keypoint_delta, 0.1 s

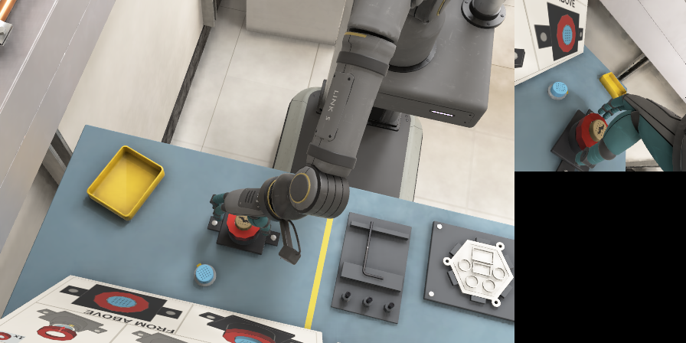R -4 880 312, 1 100 -1, -93 1 36, 69, tips 13 -2 105, 18 80 105, 3 80 106. Base. Camera 929, 2 91 42, 100 -2 0

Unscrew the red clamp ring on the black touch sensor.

R503500499468501456529500547t500500500m500500500
